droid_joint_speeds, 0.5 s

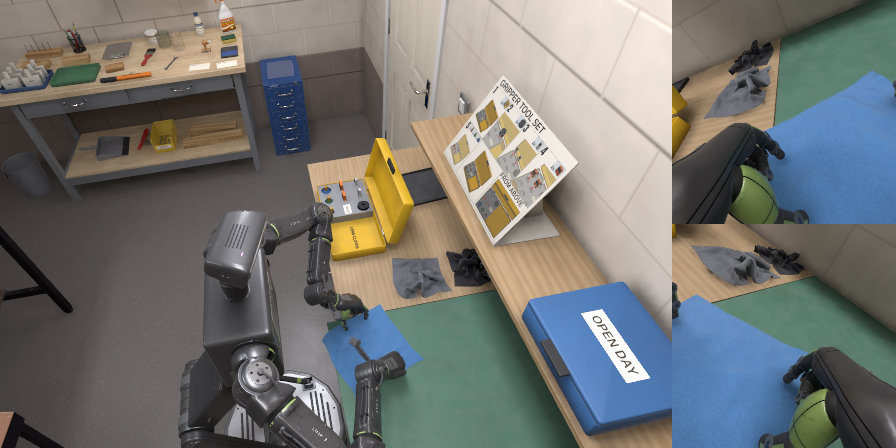R joints 67 50 -98 122 32 -49 75, 407 -90 30, -8 21 -97, 94 34 0, 44, tips 15 6 125, 15 87 126, 7 44 75, -10 41 66, -21 39 59. L joints 66 38 -108 136 15 -95 128, 346 94 31, 8 -21 -97, -94 -33 -1, 44, tips 15 -7 124, 15 -87 125, 6 -43 75, -10 -40 66, -21 -39 59. Torso joints 423. Base. Camera 207 -699 1397, 8 68 -73, 98 -18 -6

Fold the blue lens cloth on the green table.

[-0.08, -0.01, 0.00, -0.04, -0.11, 0.04, 0.03, 0.54, 0.000, 0.000, 0.000, 0.000, 0.000, 0.000, 0.000, 0.000, 0.000, 0.000, 0.000, 0.000, 0.000, 0.000, 0.000, -0.08, -0.06, -0.05, -0.03, -0.12, -0.06, 0.04, 0.55, 0.000, 0.000, 0.000, 0.000, 0.000, 0.000, 0.000, 0.000, 0.000, 0.000, 0.000, 0.000, 0.000, 0.000, 0.000, 0.000, 0.000, 0.000, 0.000]
